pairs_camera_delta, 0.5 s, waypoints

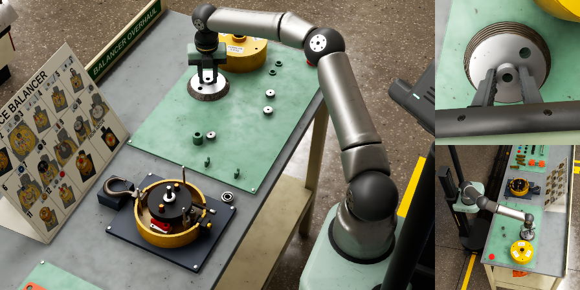R -28 -199 1895, 2 67 74, 100 -4 2, 30. Camera 2236, -1 -67 -74

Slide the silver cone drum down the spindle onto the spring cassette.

position x=-9 y=+13 z=-60 rotation rx=-0.1 ry=-0.8 rz=-0.9 grip=-30
